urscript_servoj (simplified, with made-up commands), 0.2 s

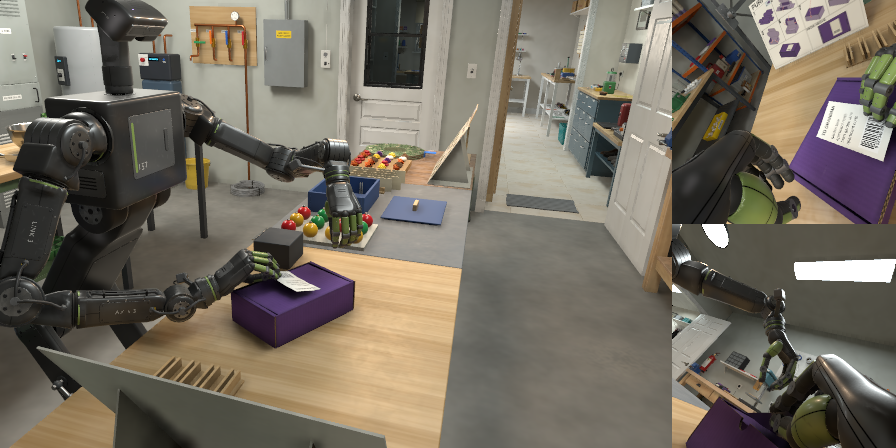R joints 1 36 -42 106 24 24 3, 420 -40 102, 66 66 -37, 27 26 93, 0, tips 15 39 124, 22 49 125, 5 51 124, -12 50 122, -28 49 109. L joints 58 27 -49 88 68 -74 -14, 542 67 157, 0 -1 -100, -51 86 0, 16, tips 15 -31 124, 21 -62 125, 4 -62 125, -13 -63 121, -28 -65 109. Torso joints 446. Base. Camera 853 -1035 617, -26 90 -34, 96 28 3
right: servoj([0.0194, 0.6347, -0.7374, 1.8437, 0.4240, 0.4196, 0.0594])
right: rq_move(255)
right: set_thumb([0.015, 0.039, 0.124])
right: set_index([0.022, 0.049, 0.125])
right: set_middle([0.005, 0.051, 0.124])
right: set_ring([-0.012, 0.050, 0.122])
right: set_little([-0.028, 0.049, 0.109])
left: servoj([1.0040, 0.4722, -0.8610, 1.5399, 1.1801, -1.2969, -0.2399])
left: rq_move(214)
left: set_thumb([0.015, -0.031, 0.124])
left: set_index([0.021, -0.062, 0.125])
left: set_middle([0.004, -0.062, 0.125])
left: set_ring([-0.013, -0.063, 0.121])
left: set_little([-0.028, -0.065, 0.109])
set_torso([0.446])
set_base([0.000, 0.000, 0.0000])

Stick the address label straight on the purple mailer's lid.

right: servoj([0.0206, 0.6348, -0.7380, 1.8421, 0.4236, 0.4207, 0.0599])
right: set_thumb([0.017, 0.057, 0.117])
right: set_index([0.021, 0.042, 0.122])
right: set_middle([0.005, 0.049, 0.123])
right: set_ring([-0.012, 0.048, 0.121])
right: set_little([-0.028, 0.050, 0.109])
left: servoj([1.0044, 0.4716, -0.8613, 1.5390, 1.1797, -1.2967, -0.2402])
left: set_index([0.021, -0.061, 0.125])
left: set_middle([0.004, -0.063, 0.125])
